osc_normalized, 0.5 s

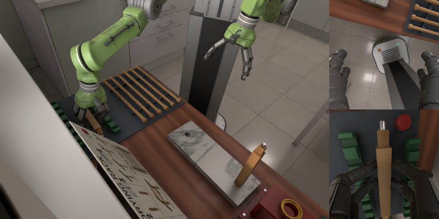R 593 -299 55, 10 -10 -99, 83 -54 14, 17, tips 19 -17 146, 18 16 146, -18 16 146, -18 -17 146. L 301 95 214, 6 -12 -99, -30 -95 10, 126, tips 18 74 147, 18 -74 147, -18 -74 147, -18 74 147. Base. Camera 999 81 652, -67 -19 -72, -33 94 5

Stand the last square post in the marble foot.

[-0.171, 0.108, 0.504, 0.414, 0.062, 0.263, 0.97, 0.000, 0.000, 0.000, 0.000, 0.000, 0.000, 0.000, 0.000, 0.000, 0.000, 0.000, 0.000, -0.001, -0.003, 0.001, 0.000, 0.000, 0.000, -1.00, 0.000, 0.000, 0.000, 0.000, 0.000, 0.000, 0.000, 0.000, 0.000, 0.000, 0.000, 0.000, 0.000, 0.000, 0.000]
